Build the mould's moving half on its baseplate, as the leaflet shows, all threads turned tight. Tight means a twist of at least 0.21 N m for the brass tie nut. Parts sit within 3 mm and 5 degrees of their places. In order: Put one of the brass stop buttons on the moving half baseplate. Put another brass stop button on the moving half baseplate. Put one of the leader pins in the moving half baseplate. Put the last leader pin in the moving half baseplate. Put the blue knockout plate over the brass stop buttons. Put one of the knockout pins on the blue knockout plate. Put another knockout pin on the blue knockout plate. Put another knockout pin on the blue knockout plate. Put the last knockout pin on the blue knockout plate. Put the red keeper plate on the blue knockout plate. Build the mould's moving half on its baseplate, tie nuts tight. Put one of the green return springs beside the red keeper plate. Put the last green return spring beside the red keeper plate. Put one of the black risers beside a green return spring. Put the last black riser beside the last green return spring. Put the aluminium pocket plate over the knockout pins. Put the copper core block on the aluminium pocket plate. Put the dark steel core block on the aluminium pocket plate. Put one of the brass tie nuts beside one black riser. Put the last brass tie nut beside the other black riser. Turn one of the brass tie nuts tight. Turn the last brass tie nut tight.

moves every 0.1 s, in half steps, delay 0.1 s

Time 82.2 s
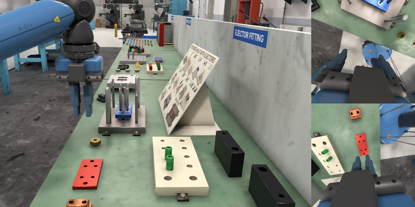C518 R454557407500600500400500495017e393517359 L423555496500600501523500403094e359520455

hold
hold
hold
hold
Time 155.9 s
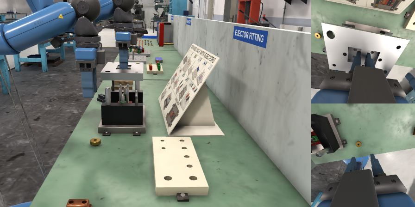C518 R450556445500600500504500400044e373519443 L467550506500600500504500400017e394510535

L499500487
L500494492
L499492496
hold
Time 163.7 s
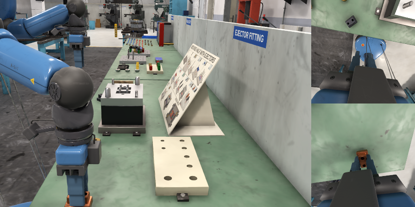C518 R458589374500600500503500400021e395509418 L417556544500600500504500400023e341519552

R505440595
R507454612
R507460618
R507460618
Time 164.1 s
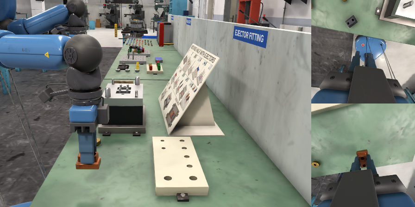C518 R459577396500600499503499400021e388515429 L417556545500600500504500400023e341519552

R508460619
R507460618
R507460618
R508460619
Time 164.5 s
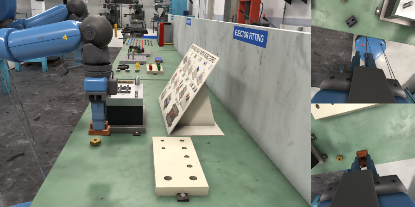C518 R461568422500600499503499400021e383517437 L417556544500600500504500400023e341519552

R510460618
R510460618
R508458619
R508458619
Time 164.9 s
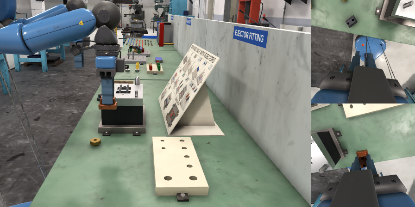C518 R463560447500600499503499400021e384517443 L417556544500600500504500400023e341519552

R508462619
R510466621
R510474624
R511484625
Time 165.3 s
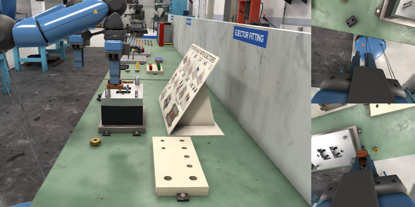C518 R464552473500600499503499400021e390515451 L417556544500600500504500400023e341519552

R510494624
R510502621501498499500
R506516605
R504526582
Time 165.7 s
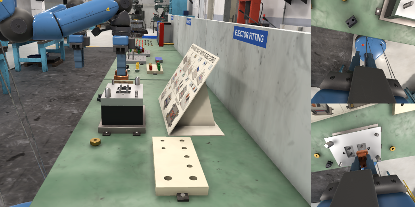C518 R466552500500600499504499400021e397510462 L417556545500600500504500400023e341519552

R504528553
R504522529
R502512511
R500502503
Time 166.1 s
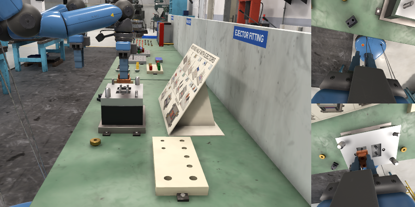C518 R467558510500600499504499400021e399507468 L417556545500600500504500400023e341519552

hold
hold
R500506500
R500516500
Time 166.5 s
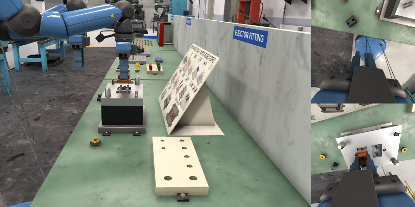C518 R467559510500600500504500400021e399507468 L417556544500600500504500400023e341519552

R500518500
R500518500
R500518500
R500514500
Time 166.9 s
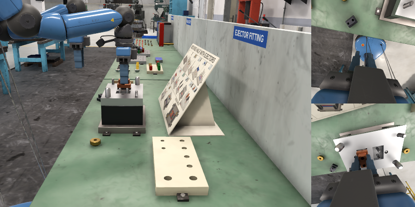C518 R467563510500600500504500400021e399507468 L417556544500600500504500400023e341519552

R500506500
hold
R499498501
hold
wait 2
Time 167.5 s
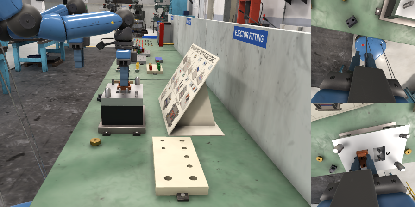C518 R467565510500600500504500400021e399507468 L417556544500600500504500400023e341519552

R500504500
R500510500
R499512499
R499510499
hold
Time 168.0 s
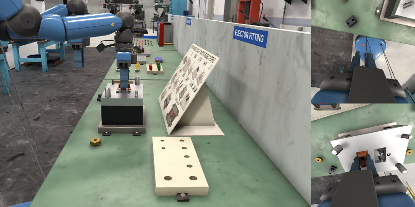C518 R467567510500600500504500400021e399507468 L417556544500600500504500400023e341519552

R500502500
hold
hold
R500504500500500500510 L500500500500500500517
hold
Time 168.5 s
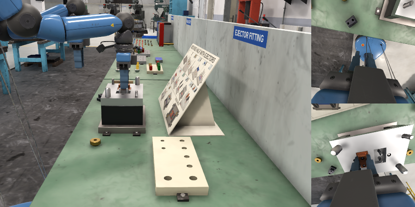C518 R467568510500600500504500400021e399507468 L417556544500600500504500400023e341519552

hold
R500502500
hold
hold
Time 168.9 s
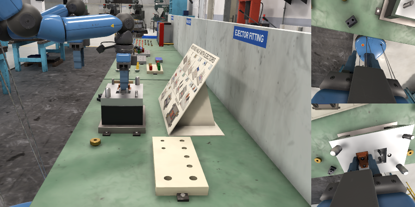C518 R467568510500600500504500400031e399507468 L417556544500600500504500400040e340519552

R500488500 L504506504500506500500
R500470500 L511518512500516500500
R496450493 L524536524500530500500
R490430477 L539556537501546499500
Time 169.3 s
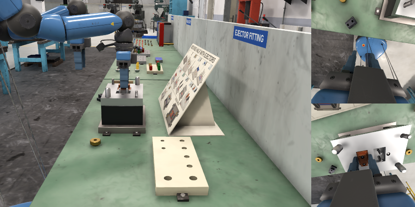C518 R467565510500600500504500400031e399507468 L418558546500600500498500400040e341519552

R476430449 L549572548501560499500
R462450419 L554580554500568500500
R450474397 L553578552499566499500
R443492387 L544566546500556497500
